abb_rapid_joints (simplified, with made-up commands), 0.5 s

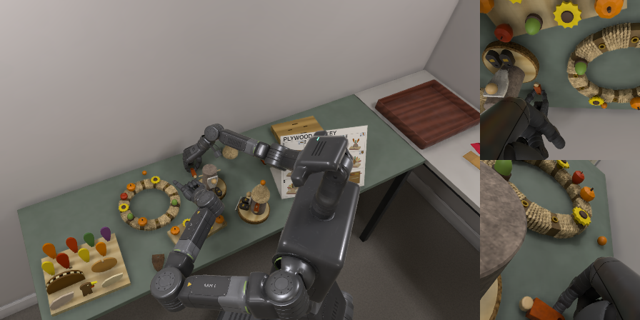R joints 36 34 -18 55 67 -64 -55, 558 -363 15, 0 0 -100, 74 67 0, 3, tips 15 34 124, 15 60 125, 7 44 68, -10 40 60, -21 40 55. L joints 67 13 -89 104 15 -59 -78, 498 -126 220, 95 -31 0, 16 48 87, 17, tips 15 -25 124, 15 -69 126, 6 -44 74, -9 -40 66, -22 -39 60. Torso joints 387. Base. Camera 50 636 1374, 18 -63 -75, -93 -36 7
T_ROB_R: MoveAbsJ [36.5,33.8,-18.3,55.1,67.4,-64.2,-55.3], v10, fine, tool0;
T_ROB_R: g_MoveTo 2.9;
T_ROB_R: Set_thumb [15.1,34.3,124.2];
T_ROB_R: Set_index [15.4,60.3,125.4];
T_ROB_R: Set_middle [6.6,44.2,68.4];
T_ROB_R: Set_ring [-9.6,40.4,60.5];
T_ROB_R: Set_little [-20.8,39.6,55.0];
T_ROB_L: MoveAbsJ [66.5,12.6,-88.7,103.7,15.3,-59.3,-77.6], v10, fine, tool0;
T_ROB_L: g_MoveTo 17.0;
T_ROB_L: Set_thumb [15.2,-24.6,124.2];
T_ROB_L: Set_index [15.0,-69.5,125.7];
T_ROB_L: Set_middle [6.2,-43.7,74.1];
T_ROB_L: Set_ring [-9.5,-40.3,65.9];
T_ROB_L: Set_little [-21.6,-38.8,59.7];
Set_torso [386.7];
Set_base [0.0,0.0,0.0];

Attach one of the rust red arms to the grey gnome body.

T_ROB_R: MoveAbsJ [36.5,35.0,-18.2,58.4,67.1,-66.1,-52.6], v30, fine, tool0;
T_ROB_R: g_MoveTo 0.0;
T_ROB_R: Set_thumb [17.0,53.9,117.0];
T_ROB_R: Set_index [18.6,41.0,117.6];
T_ROB_R: Set_middle [6.7,44.8,63.0];
T_ROB_R: Set_ring [-9.6,41.4,56.6];
T_ROB_R: Set_little [-21.3,41.1,51.2];
T_ROB_L: MoveAbsJ [66.5,12.6,-88.7,103.8,15.3,-59.4,-77.6], v10, fine, tool0;
T_ROB_L: g_MoveTo 16.9;
T_ROB_L: Set_thumb [15.6,-24.6,123.9];
T_ROB_L: Set_index [14.5,-70.1,125.8];
T_ROB_L: Set_middle [6.1,-43.7,73.4];
T_ROB_L: Set_ring [-9.5,-40.3,66.0];
T_ROB_L: Set_little [-21.5,-38.7,59.7];
Set_base [-0.3,0.0,0.0];
